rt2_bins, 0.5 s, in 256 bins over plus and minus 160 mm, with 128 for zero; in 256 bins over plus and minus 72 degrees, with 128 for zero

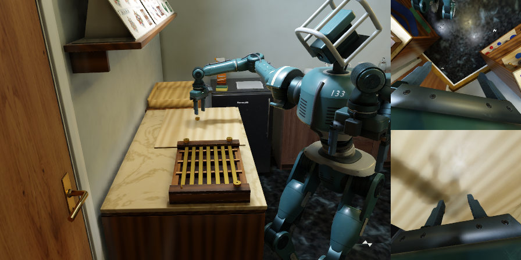R 130 -707 103, 1 0 -100, 96 28 1, 54. L 410 281 300, -1 0 -100, 0 100 0, 110. Base. Camera 1166 618 708, -55 -73 -39, -79 62 -4

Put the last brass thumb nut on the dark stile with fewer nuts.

0 90 64 114 128 128 130 130 128 128 128 128 128 128 0 128 128 128
